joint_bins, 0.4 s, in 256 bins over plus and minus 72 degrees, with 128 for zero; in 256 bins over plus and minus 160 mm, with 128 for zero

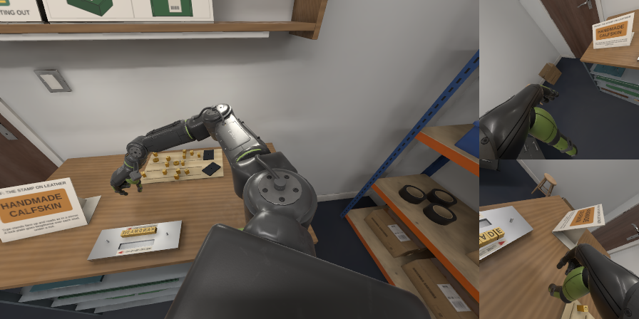R joints 85 53 -105 77 103 -34 -24, 589 -297 71, 5 -4 -100, 77 63 1, 20, tips 15 22 125, 15 72 126, 7 43 74, -10 40 66, -21 39 59. L joints 97 85 -51 124 93 -99 39, 350 352 384, 0 0 -100, -100 0 0, 96, tips 15 12 123, 21 -106 124, 4 -106 125, -13 -107 122, -28 -104 102. Torso joints 424. Base. Head -70 42. Camera 51 -78 600, 25 -70 -67, -94 -34 0

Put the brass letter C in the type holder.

134 124 116 121 87 129 210 54 128 128 128 128 128 128 128 128 128 128 128 128 128 128 128 128 128 128 128 128 128 128 255 128 128 128 128 128 128 128 128 128 128 128 128 128 128 128 128 128 128 128 128 128
